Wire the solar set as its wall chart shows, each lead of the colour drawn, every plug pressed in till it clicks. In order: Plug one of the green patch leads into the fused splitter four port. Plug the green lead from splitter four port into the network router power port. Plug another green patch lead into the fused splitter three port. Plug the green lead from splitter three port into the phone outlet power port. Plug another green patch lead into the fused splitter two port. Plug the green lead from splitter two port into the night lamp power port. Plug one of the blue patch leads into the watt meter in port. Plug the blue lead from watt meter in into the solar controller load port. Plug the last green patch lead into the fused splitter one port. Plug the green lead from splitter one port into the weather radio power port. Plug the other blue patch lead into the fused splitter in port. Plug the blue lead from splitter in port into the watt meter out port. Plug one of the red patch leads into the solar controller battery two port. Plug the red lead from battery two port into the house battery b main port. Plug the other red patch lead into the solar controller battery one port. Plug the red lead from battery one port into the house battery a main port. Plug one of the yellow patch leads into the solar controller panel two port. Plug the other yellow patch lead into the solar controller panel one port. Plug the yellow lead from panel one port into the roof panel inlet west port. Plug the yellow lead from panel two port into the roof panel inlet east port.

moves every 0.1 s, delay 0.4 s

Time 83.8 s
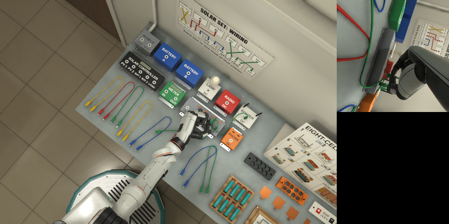C581 R555832292591538513487496599000t524552655i526577657m509564589r486561580l469559572e462724199

Rt500506497i501493496
Rt501507496
Rt501509496i502491495
Ri502490494
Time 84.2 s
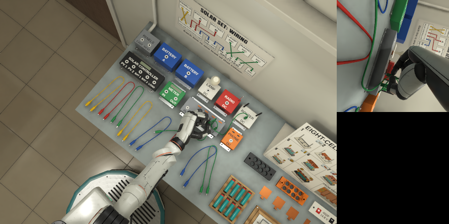C581 R555834292591538513487496599000t524552655i526577657m509564589r486561580l469559572e463725200

R499501499t502513494i503487493m500500501
R499503499t503520490i504481488r500500501l501500501
R499505498499500499500t503522488i504479486r499500500
R499508497t504522488i504478486
